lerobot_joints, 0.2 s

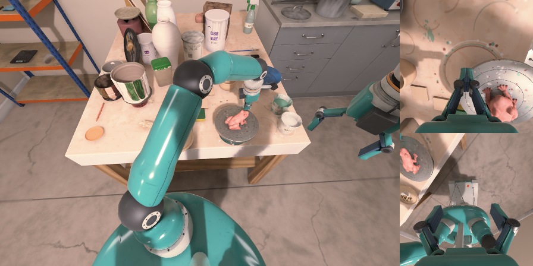R joints -33 25 70 -17 96 33, 448 -61 356, 0 0 -100, 0 -100 0, 96. L joints -1 47 71 -26 53 -31, 646 221 95, 21 1 -98, -68 -72 -15, 0. Torso joints 505. Camera 112 46 668, 40 36 -84, 66 -75 0
{"right_j1.pos": -33.1, "right_j2.pos": 25.4, "right_j3.pos": 69.9, "right_j4.pos": -16.8, "right_j5.pos": 95.8, "right_j6.pos": 33.0, "right_grip.pos": 100, "left_j1.pos": -1.4, "left_j2.pos": 47.0, "left_j3.pos": 70.8, "left_j4.pos": -25.8, "left_j5.pos": 53.0, "left_j6.pos": -30.6, "left_grip.pos": 0, "t1.pos": 505.3}

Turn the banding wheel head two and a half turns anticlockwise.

{"right_j1.pos": -33.1, "right_j2.pos": 25.5, "right_j3.pos": 69.7, "right_j4.pos": -16.8, "right_j5.pos": 95.8, "right_j6.pos": 33.0, "right_grip.pos": 100, "left_j1.pos": -2.2, "left_j2.pos": 47.7, "left_j3.pos": 70.6, "left_j4.pos": -26.0, "left_j5.pos": 53.0, "left_j6.pos": -29.6, "left_grip.pos": 0, "t1.pos": 505.1}
